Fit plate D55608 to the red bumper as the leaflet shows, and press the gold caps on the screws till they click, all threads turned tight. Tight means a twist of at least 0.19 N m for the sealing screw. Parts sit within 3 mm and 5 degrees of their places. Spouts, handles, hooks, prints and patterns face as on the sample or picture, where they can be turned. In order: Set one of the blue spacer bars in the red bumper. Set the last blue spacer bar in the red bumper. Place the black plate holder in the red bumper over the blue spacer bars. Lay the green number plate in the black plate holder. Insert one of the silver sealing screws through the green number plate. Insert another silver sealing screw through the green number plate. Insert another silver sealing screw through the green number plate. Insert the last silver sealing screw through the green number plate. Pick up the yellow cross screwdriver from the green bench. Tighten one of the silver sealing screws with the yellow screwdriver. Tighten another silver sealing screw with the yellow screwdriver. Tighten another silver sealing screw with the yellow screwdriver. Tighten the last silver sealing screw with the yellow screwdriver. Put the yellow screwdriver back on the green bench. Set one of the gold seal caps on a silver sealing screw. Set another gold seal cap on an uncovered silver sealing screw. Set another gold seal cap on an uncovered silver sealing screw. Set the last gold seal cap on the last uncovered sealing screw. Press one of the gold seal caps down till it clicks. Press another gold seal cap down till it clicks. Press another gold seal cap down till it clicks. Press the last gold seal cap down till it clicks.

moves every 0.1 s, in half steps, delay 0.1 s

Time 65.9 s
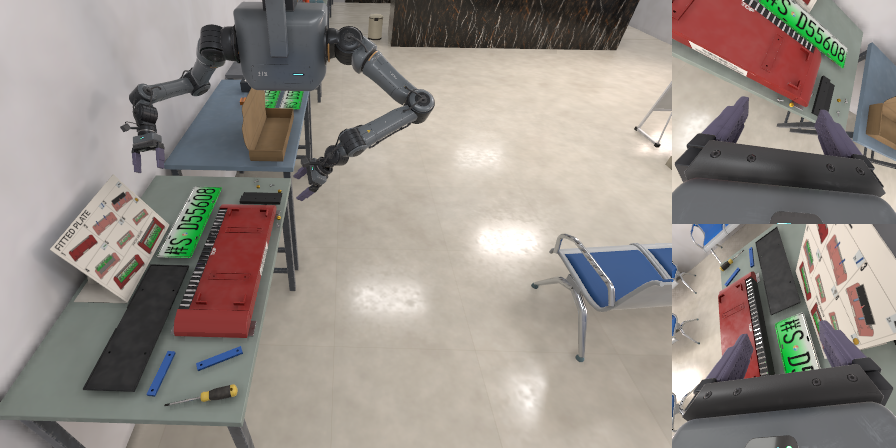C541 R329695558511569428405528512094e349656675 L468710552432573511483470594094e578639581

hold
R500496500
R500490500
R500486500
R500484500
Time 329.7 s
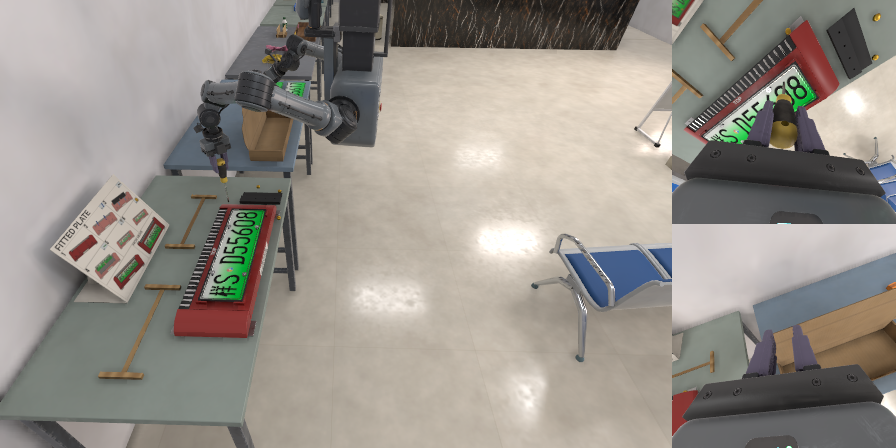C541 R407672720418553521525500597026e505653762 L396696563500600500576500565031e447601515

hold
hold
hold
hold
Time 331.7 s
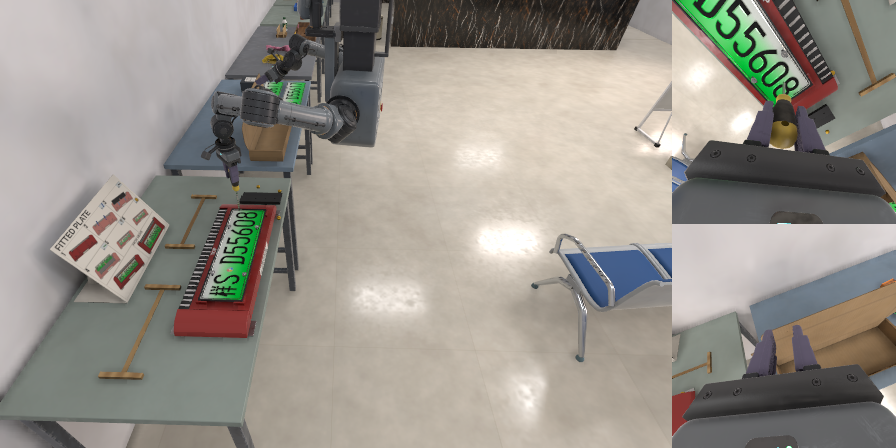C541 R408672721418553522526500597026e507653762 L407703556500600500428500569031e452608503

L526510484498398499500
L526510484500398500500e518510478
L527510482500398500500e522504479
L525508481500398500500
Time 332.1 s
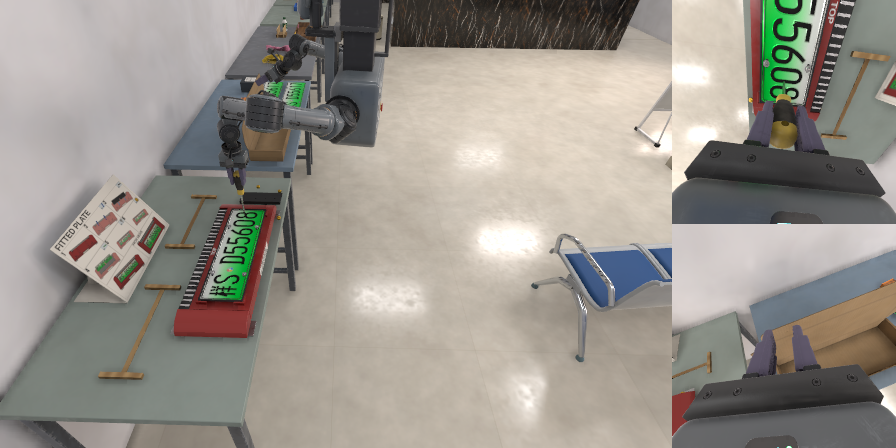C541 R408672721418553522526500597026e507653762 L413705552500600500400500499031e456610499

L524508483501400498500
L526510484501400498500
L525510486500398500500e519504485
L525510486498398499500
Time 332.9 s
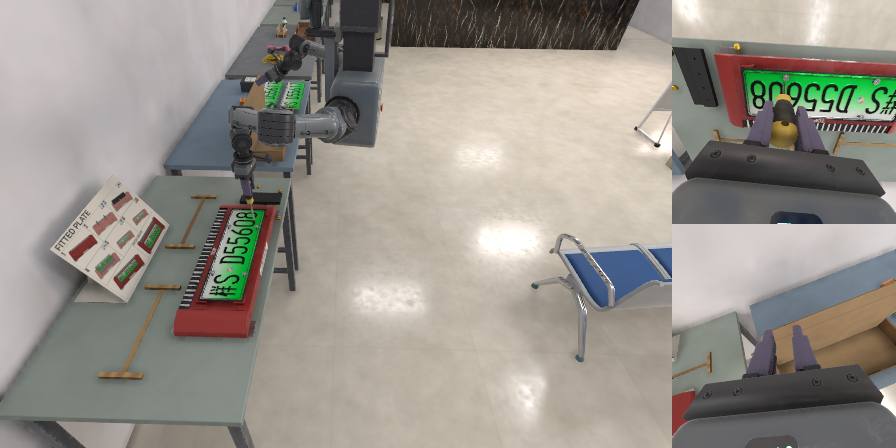C541 R409672721418553522526500597026e507653762 L424710545500600500492500400031e464615490

L506508496500466500500
L503506499500484500500
hold
hold
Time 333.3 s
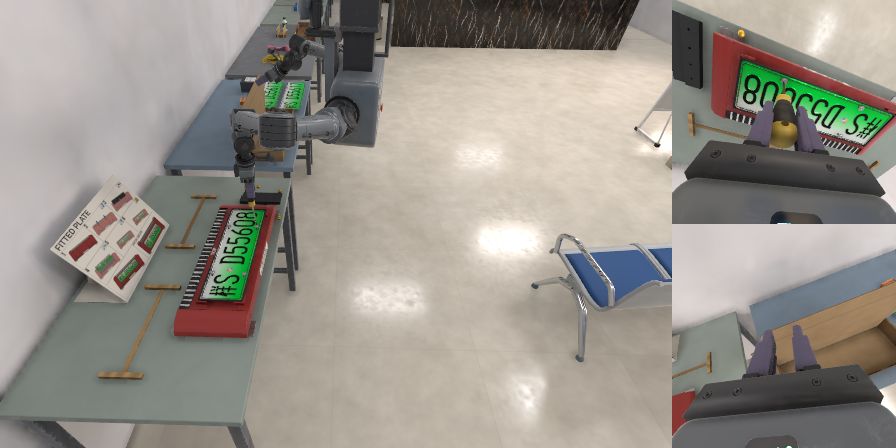C541 R408672721418553522526500597026e507653762 L425711545500600500515500401031e466617488

L500500500
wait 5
L501502498500498500500
L501506498
L500506500
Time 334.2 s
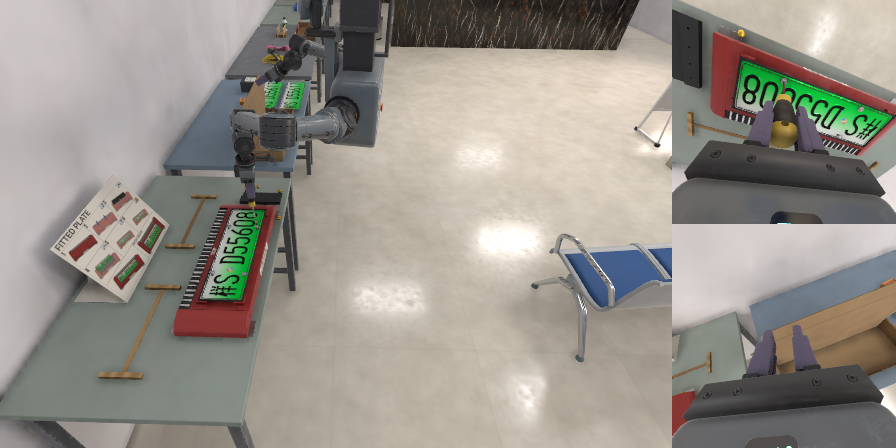C541 R408672721418553522526500597026e507653762 L426712544500600500515500401031e466617488

L500506500500508500500
L501506498500550500500
L501506498500592500500e496502503
L501504498501612498500
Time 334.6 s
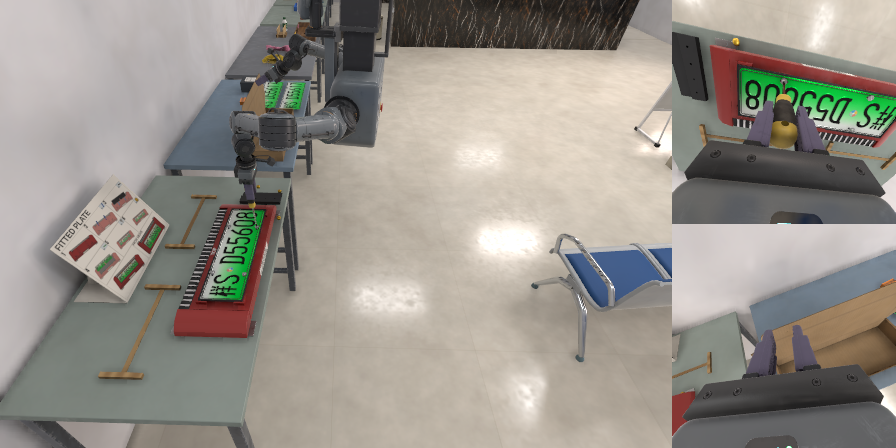C541 R408672721418553522526500597026e507653762 L425713544500600500489500401031e466617488

L501502498498616499500
L501504498498616499500
L501504498500614500500e498496504
L501504498500616500500
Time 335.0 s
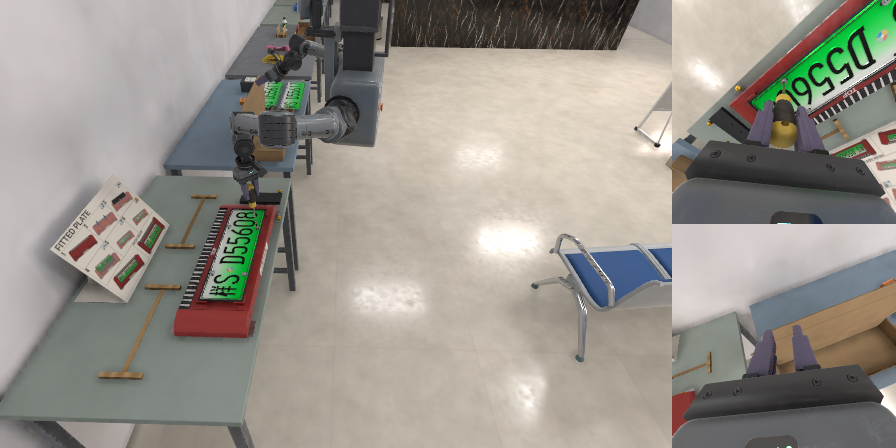C541 R408672721418553522526500597026e507653762 L425713544500600501417500445031e465616489

L501504498500616500500
L501504498498616499500e496496504
L501504498497616501500
L501504498499616502500
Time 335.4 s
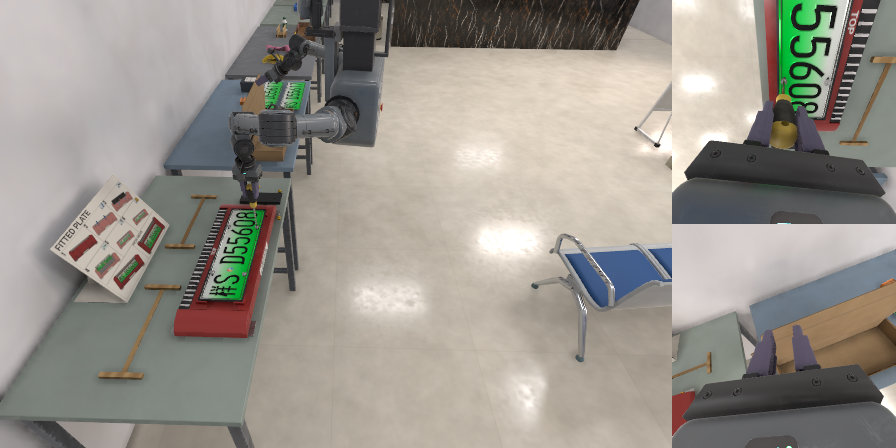C541 R408672721418553522526500597026e507653762 L425713544500600501404500529031e465615489

L498504499500616500500
L498504499498616499500
L500504500499614502500
L500504500499614502500e497494505
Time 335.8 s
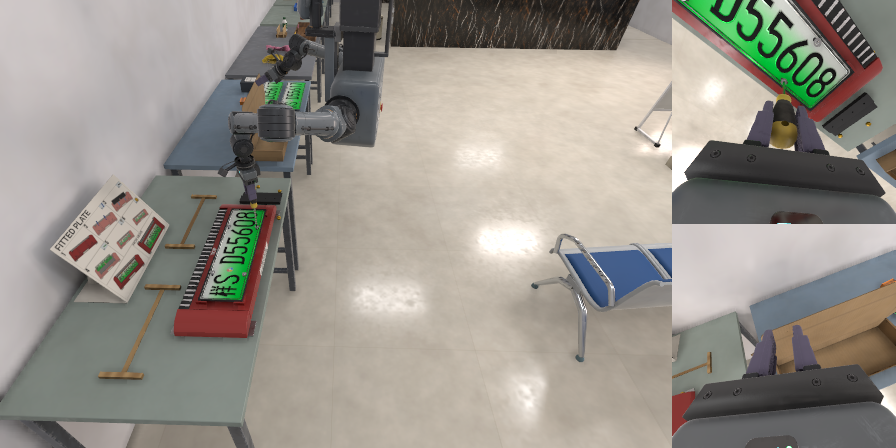C541 R408672721418553522526500597026e507653762 L425713544501600501462500592031e465612491

L500504500499616502500
L500504500499616502500
L500504500499616502500
L499504502500616500500
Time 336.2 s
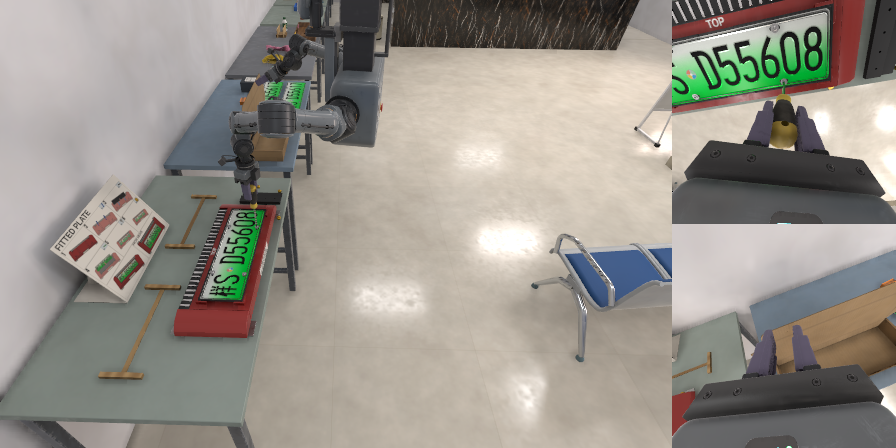C541 R408672721418553522526500597026e507653762 L425713544501600500547499588031e465610492

L499504502500616500500e495494506
L502504501499616502500
L502504501501616503500
L502504501502616501500
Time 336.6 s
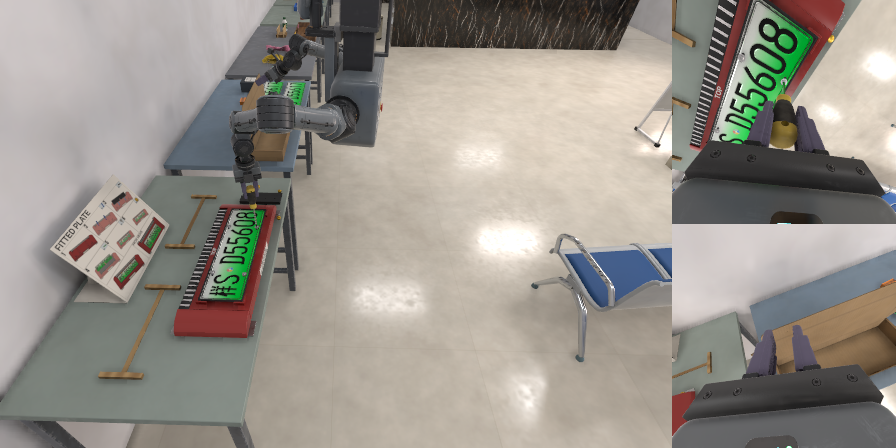C541 R408672721418553522526500597026e507653762 L425713544500600500598500520031e465608494

L502504501500616500500
L502504501500616500500
L502504501500608500500
L502504501500568500500
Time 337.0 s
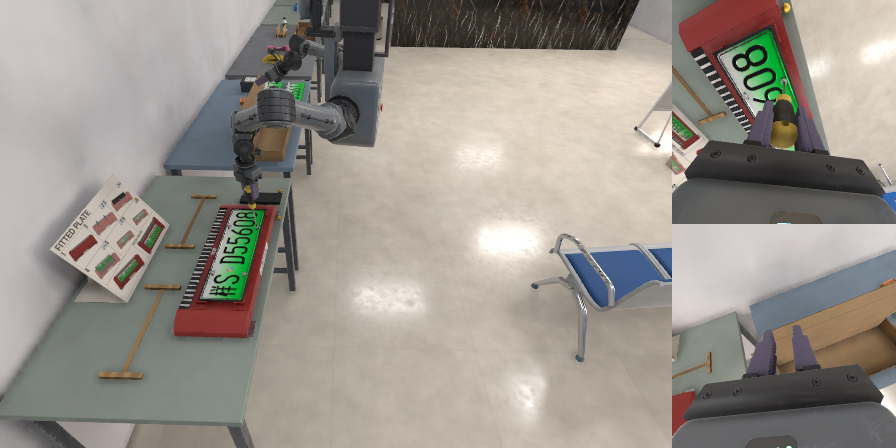C541 R408672721418553522526500597026e507653762 L425713544500600500578500438031e465604496

hold
hold
hold
L500498500
L501492498500490500500
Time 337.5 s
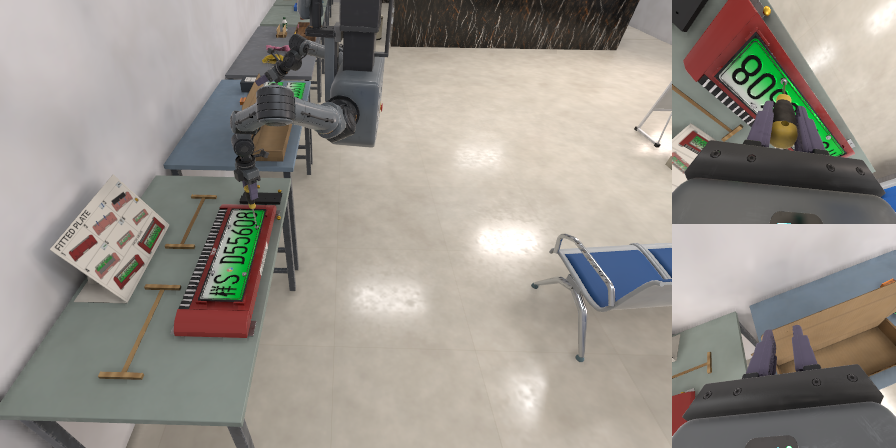C541 R408672721418553522526500597026e507653762 L425713545500600500564500423031e465603496

L500490500500450500500e505508489
L500496500500406500500
L498500499500386500500
L497500501500384500500
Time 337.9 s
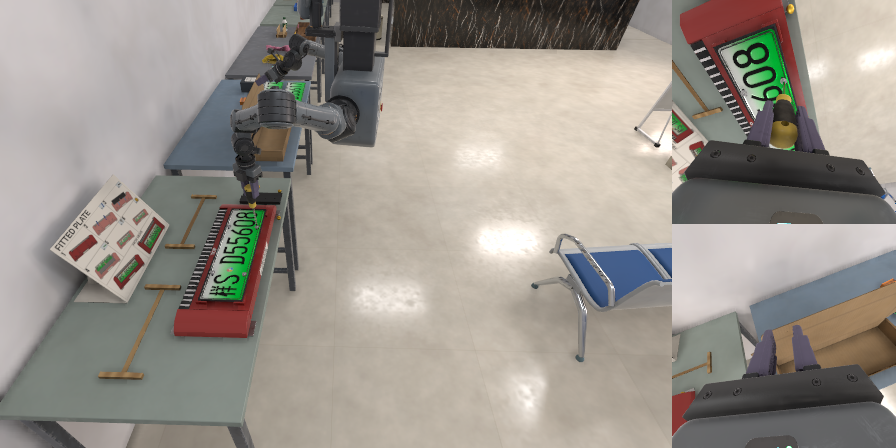C541 R408672721418553522526500597026e507653762 L425712544500600500593500462031e465605495

L498500499500382500500
L498500499500382500500
L500498500500384500500e500516491
L500498500500384500500
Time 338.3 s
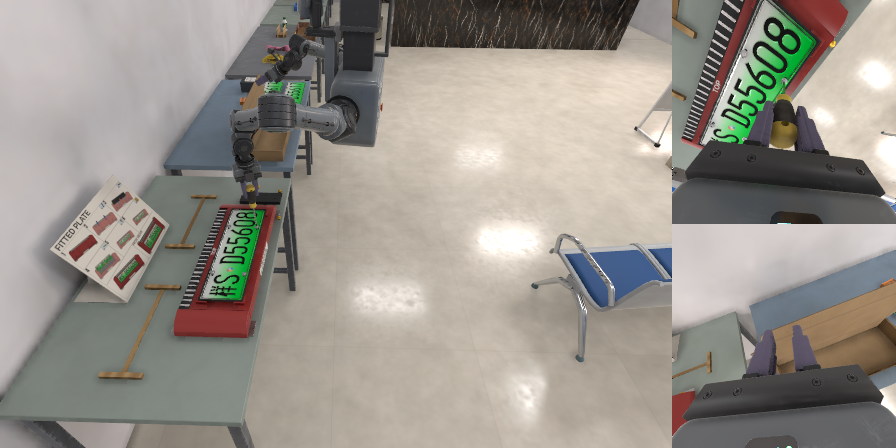C541 R408672721418553522526500597026e507653762 L425712544500600500587500549031e465607494

L501500498500382500500
L499500497498382499500
L500500500498382499500
L500500500500382500500e502516492
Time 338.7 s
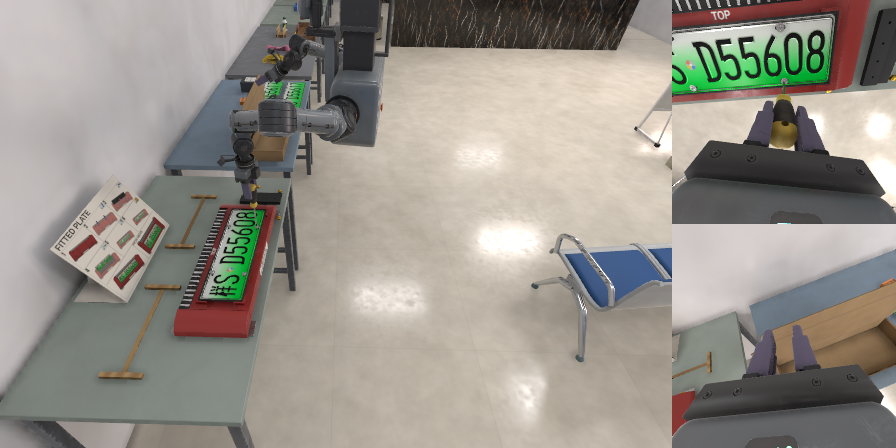C541 R408672721418553522526500597026e507653762 L425712544501600500517500599031e465609492

L501500498500382500500
L501500498500382500500
L500498500500384500500
L500500500498384499500e499510493
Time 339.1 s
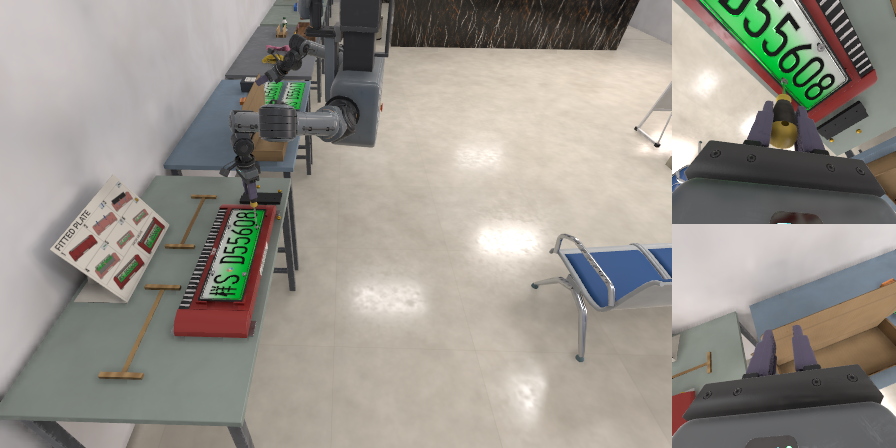C541 R408672721418553522526500597026e507653762 L425712544500600500434500575031e466612490

L502500501498382499500
L502500501500382500500
L500500500500382500500
L500500500500388500500
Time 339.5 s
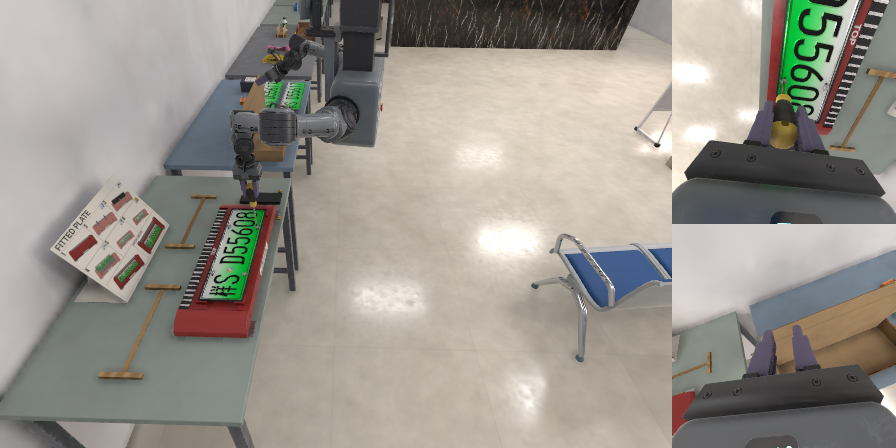C541 R408672721418553522526500597026e507653762 L425712544500600500400500495031e466614489

L500498500500416500500
L502500501500446500500e500510496
L502500501500458500500
L502500501501460498500
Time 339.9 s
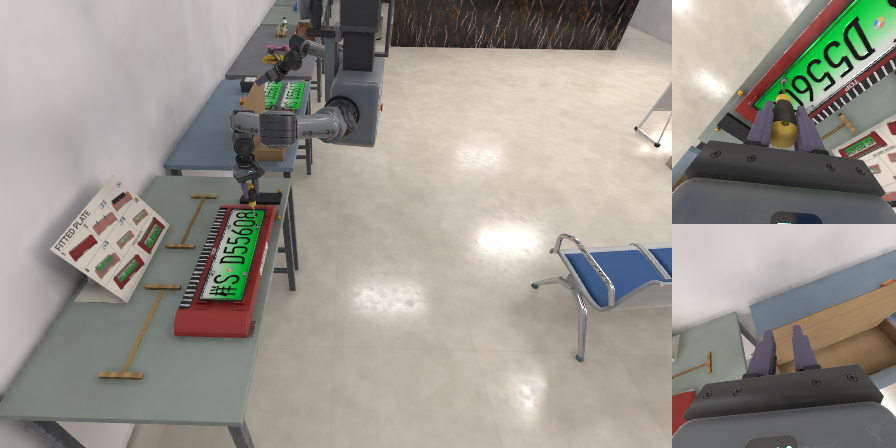C541 R408672721418553522526500597026e507653762 L426712544500600500419500442031e466615489

L500498500500462500500
L500500500500464500500
L499506502500478500500
L500510500500502500500
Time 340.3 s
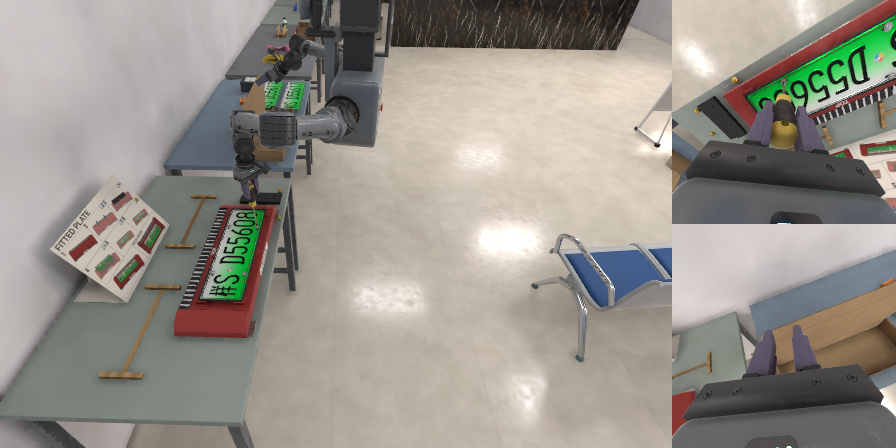C541 R408672721418553522526500597026e507653762 L426713544500600500438500421031e466616489

L498508499500550500500
L501504498500594500500
L501504498500614500500e498496504
L501504498500618500500
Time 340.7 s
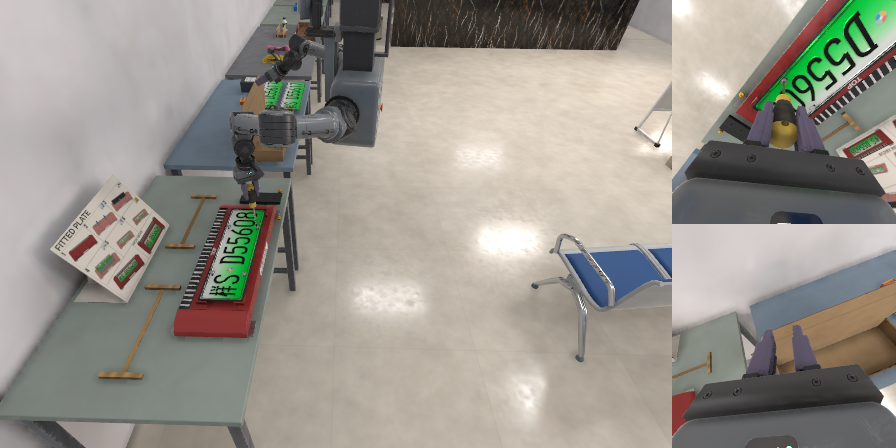C541 R408672721418553522526500597026e507653762 L425714544500600501409500458031e465615489

L501504498498618499500
L500504500498618499500e496492504
L501504498500618500500
L501504498500620500500
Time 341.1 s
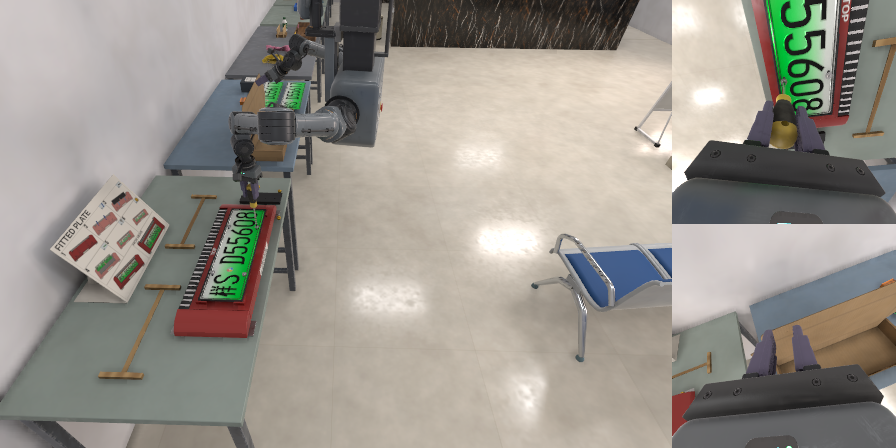C541 R408672721418553522526500597026e507653762 L425714544500600500410500544031e465614490

L500504500499620502500
L500504500499618502500
L500504500500618500500e497492505
L500504500500618500500
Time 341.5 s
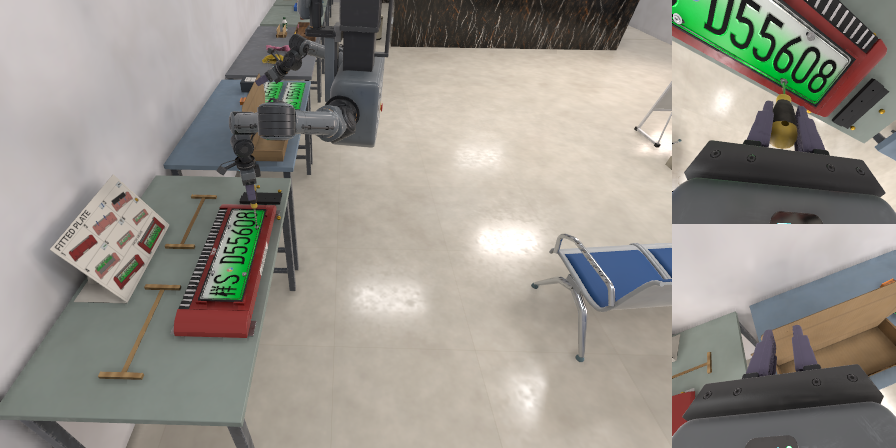C541 R408672721418553522526500597026e507653762 L425714544500600501478500598031e465611491

L500504500499618502500
L500504500499620502500
L500504500500620500500e496492507
L500504500500618500500
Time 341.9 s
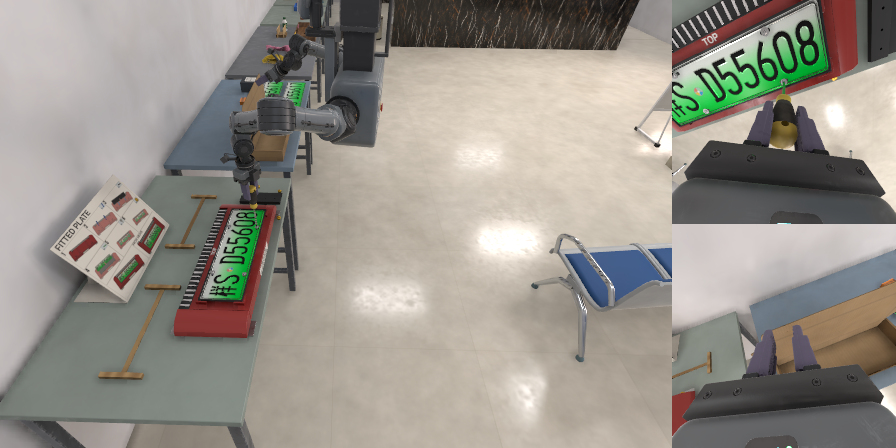C541 R408672721418553522526500597026e507653762 L425714544501600500563499578031e465609493

L502504501500618500500
L502504501502620501500
L502504501502620501500
L502504501500618500500e497492505
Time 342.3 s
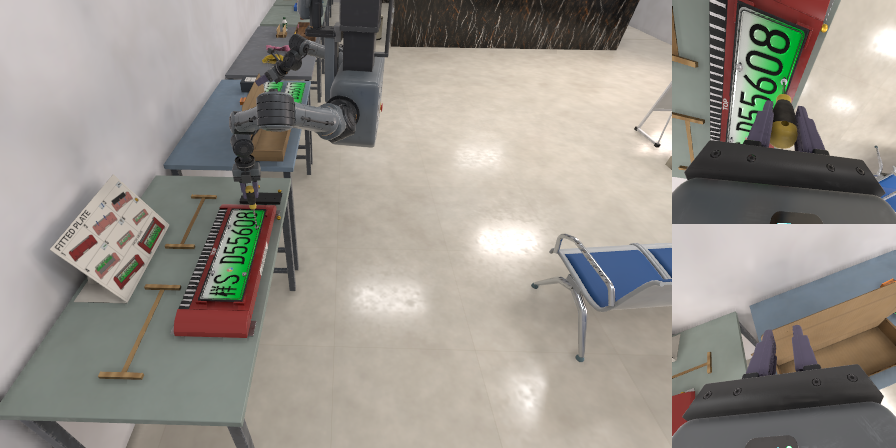C541 R408672721418553522526500597026e507653762 L425714544501600500600499500031e465606494

L502504501500618500500
L503504499500612500500
L503504499500570500500
L502504501500526500500
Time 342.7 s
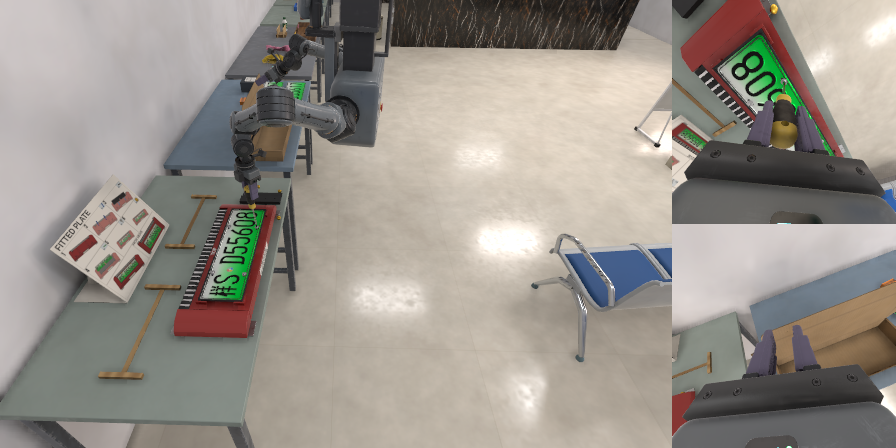C541 R408672721418553522526500597026e507653762 L425714544500600500568500427031e465604496

hold
hold
L503498499
L501492498500492500500
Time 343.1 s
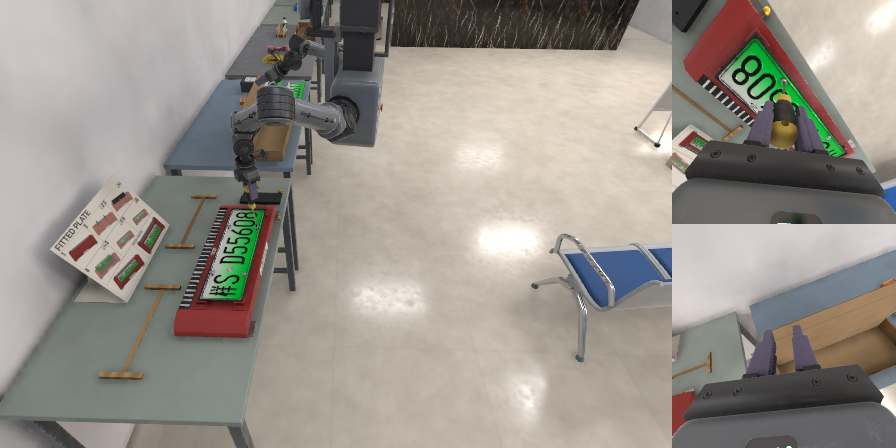C541 R408672721418553522526500597026e507653762 L425714545500600500564500423031e465603497

L500490500500450500500
L498496499500406500500
L500500500500386500500
L500500500500382500500
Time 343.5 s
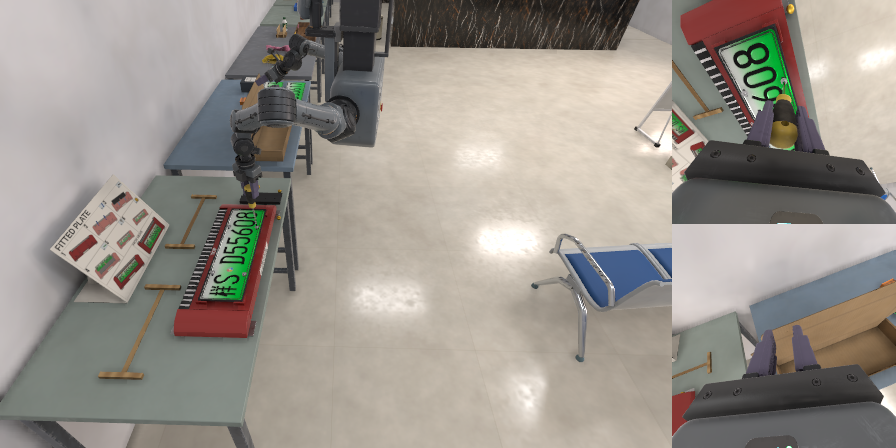C541 R408672721418553522526500597026e507653762 L425713544500600500592500462031e465604495

L498498499500384500500e500516491
L498500499500384500500
L498500499500382500500
L500500500500382500500
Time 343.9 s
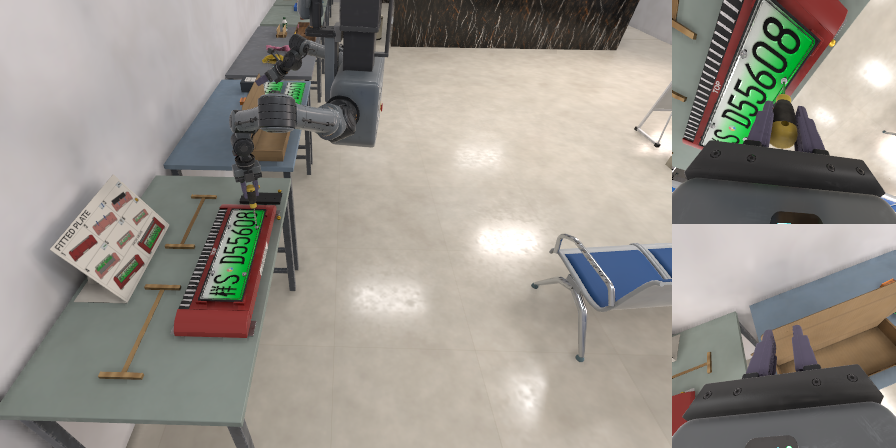C541 R408672721418553522526500597026e507653762 L425712544500600500588500548031e466607493

L500500500498382499500e497514492
L500500500498382499500
L500500500500382500500
L501500498500382500500
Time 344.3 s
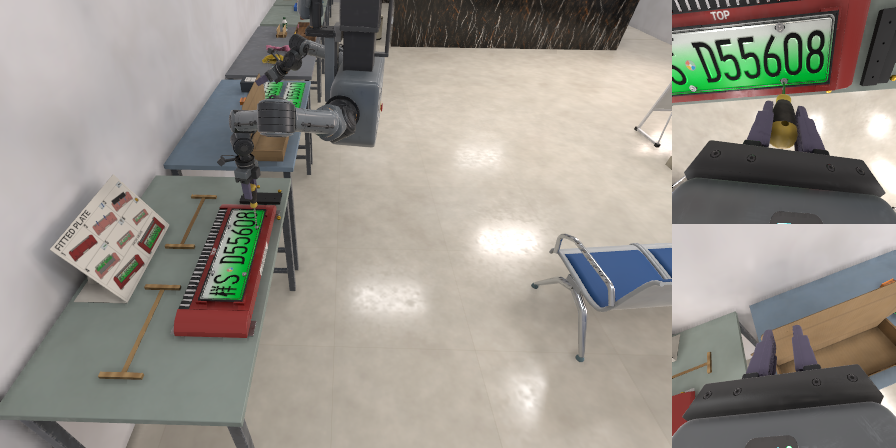C541 R408672721418553522526500597026e507653762 L425712544500600500517500599031e465609492

L501500498500384500500
L500498500500384500500
L500498500498382499500e499512493
L501500498498382499500
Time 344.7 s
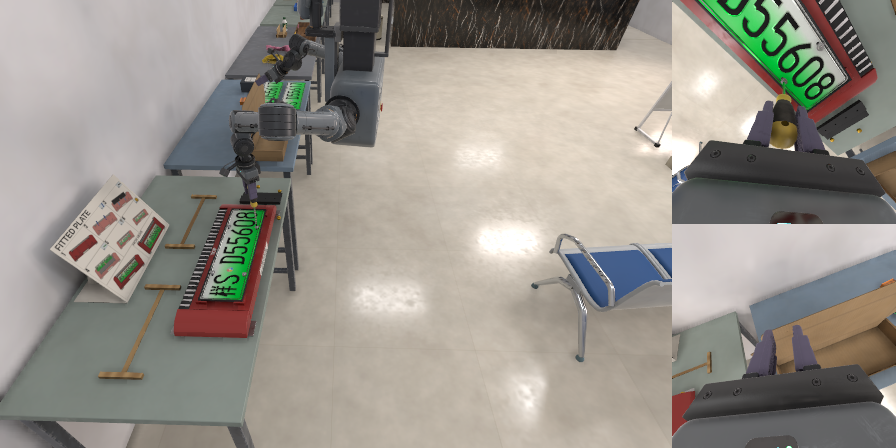C541 R408672721418553522526500597026e507653762 L425712544500600500434500575031e466611491

L500500500500382500500
L500500500500382500500
L502500501500382500500
L502500501500382500500
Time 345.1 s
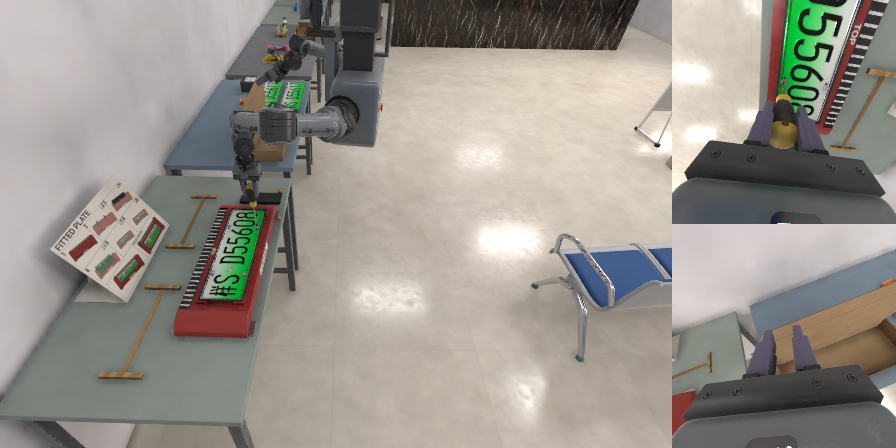C541 R408672721418553522526500597026e507653762 L425713544500600500400500495031e466614490

L502500501500384500500e500510496
L500500500500392500500
L500506500501432498500
L500510500501484498500
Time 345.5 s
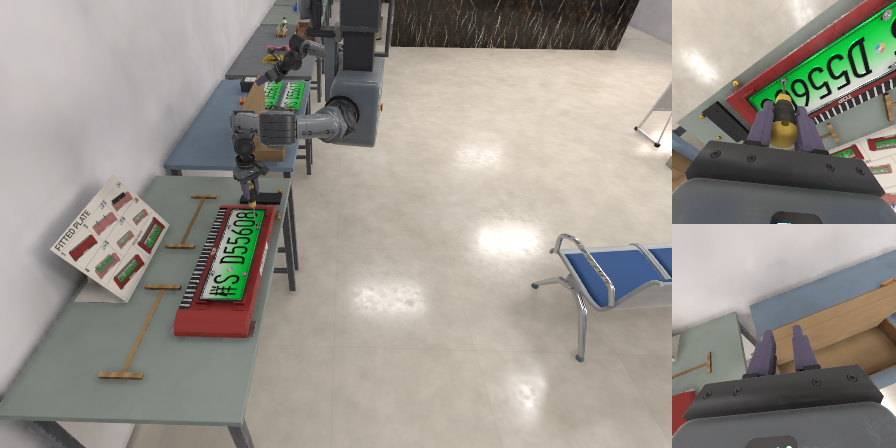C541 R408672721418553522526500597026e507653762 L425713544500600500435500424031e466615489

L500508500500546500500
L501504498500594500500e498496504
L501504498500614500500
L500504500500618500500e495496506
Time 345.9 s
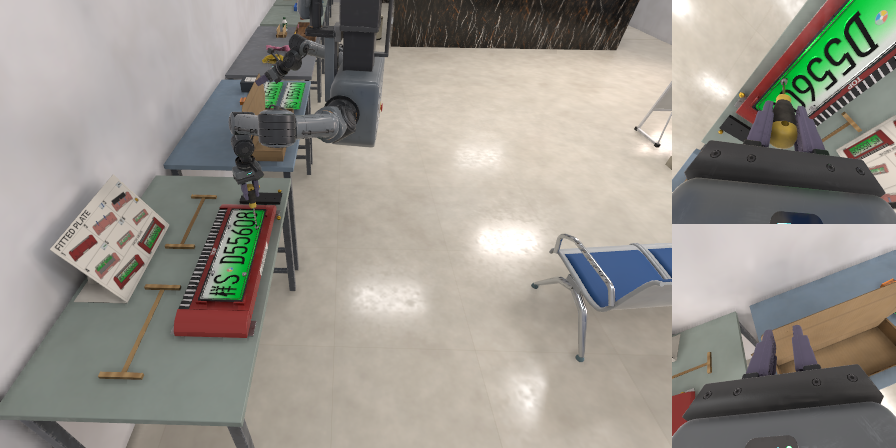C541 R408672721418553522526500597026e507653762 L425714544500600501409501458031e465615489

L500504500499618502500
L500504500499620502500
L500504500500620500500
L500504500500620500500
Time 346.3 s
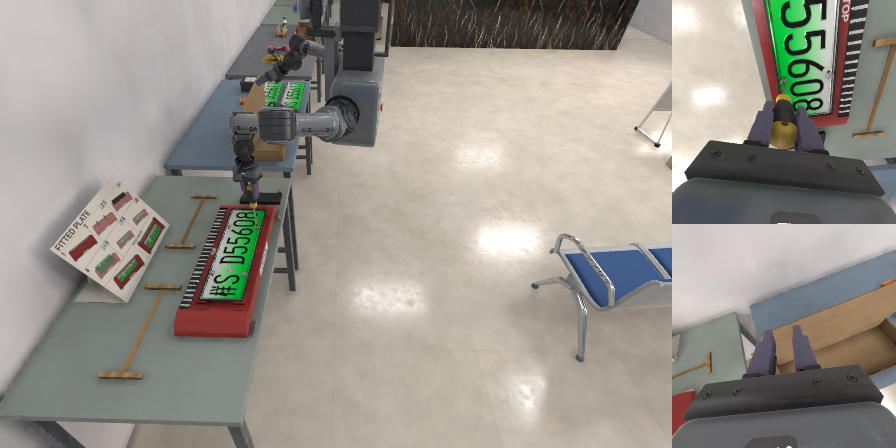C541 R408672721418553522526500597026e507653762 L425714544500600501410500544031e465613490

L500504500500620500500e497494505
L500504500499618502500
L500504500499618502500
L500504500500620500500
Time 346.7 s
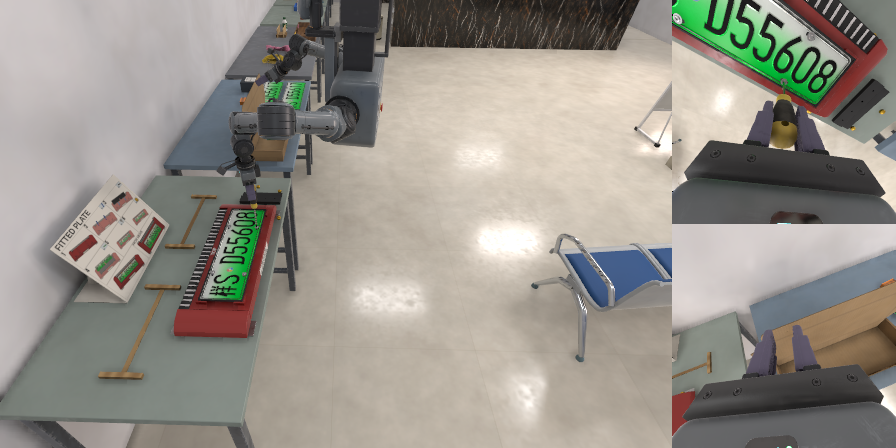C541 R408672721418553522526500597026e507653762 L425714544500600500478500598031e465611491

L500504500500620500500
L502504501500620500500e497494505
L502504501500620500500
L502504501500620500500
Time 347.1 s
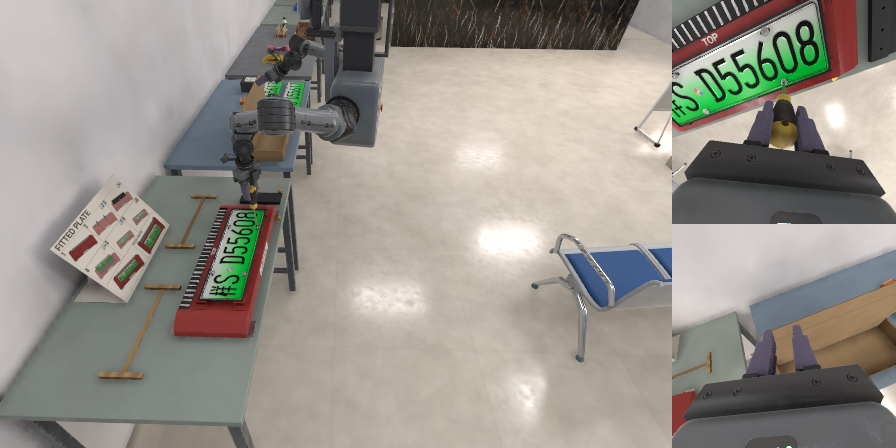C541 R408672721418553522526500597026e507653762 L425714544501600500563500578031e465609493

L502504501500618500500
L502504501500618500500
L503504499500620500500
L503504499500620500500e500492504
